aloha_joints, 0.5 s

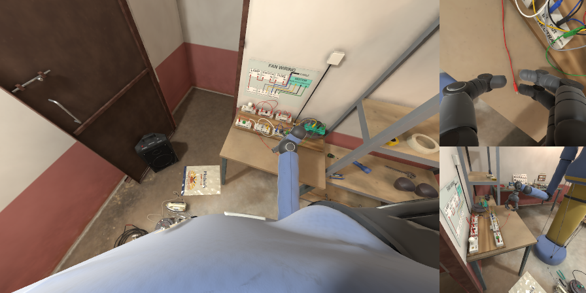R joints -3 6 13 114 30 -99 30, 609 -464 890, 25 -9 -96, 31 -94 17, 21, tips 0 -23 158, 15 21 160, -15 21 160. Torso joints 933. Base. Camera 123 -10 1735, 53 -4 -84, -8 -100 0
[-0.048, 0.107, 0.230, 1.995, 0.523, -1.724, 0.515, 0.14, 0.000, -0.023, 0.158, 0.015, 0.021, 0.160, -0.015, 0.021, 0.160, 0.933, 0.000, 0.000, 0.000]

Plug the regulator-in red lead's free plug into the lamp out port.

[-0.035, 0.203, 0.223, 1.822, 0.392, -1.850, 0.346, 0.14, 0.000, -0.022, 0.158, 0.015, 0.021, 0.160, -0.015, 0.021, 0.160, 0.933, 0.000, 0.000, 0.000]
